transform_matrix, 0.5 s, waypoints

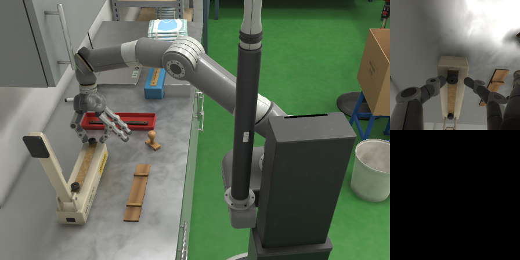R 320 626 1009, -26 4 -97, -14 -99 0, 39, tips 0 -32 176, 30 123 158, 0 30 178, -30 124 157. Base. Camera -863 333 1980, 77 -5 -63, -8 -100 -2
matrix: 0.956 -0.140 -0.256 0.320 -0.134 -0.990 0.040 0.626 -0.259 -0.003 -0.966 1.009; gripper: 0.039; thumb: 0.000 -0.032 0.176; index: 0.030 0.123 0.158; middle: 0.000 0.030 0.178; ring: -0.030 0.124 0.157
base: 0.000 0.000 0.000

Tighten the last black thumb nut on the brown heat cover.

matrix: 0.956 -0.140 -0.256 0.338 -0.135 -0.990 0.039 0.598 -0.259 -0.003 -0.966 1.008; gripper: 0.040; index: 0.030 0.124 0.157; ring: -0.030 0.125 0.157
